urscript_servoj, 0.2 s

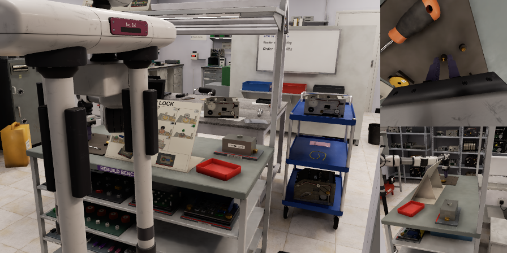R joints -32 83 -79 40 77 -91 -92, 682 546 32, 1 0 -100, 31 95 1, 20. Torso joints 668. Base. Camera -589 -604 514, 89 39 -25, 41 -91 1
servoj([-0.5499, 1.4538, -1.3850, 0.6956, 1.3456, -1.5924, -1.5999])
rq_move(209)
set_torso([0.668])
set_base([0.000, 0.000, 0.0000])

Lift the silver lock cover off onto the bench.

servoj([-0.5484, 1.4597, -1.3812, 0.6995, 1.3464, -1.6001, -1.5981])
set_base([0.000, 0.000, -0.0001])
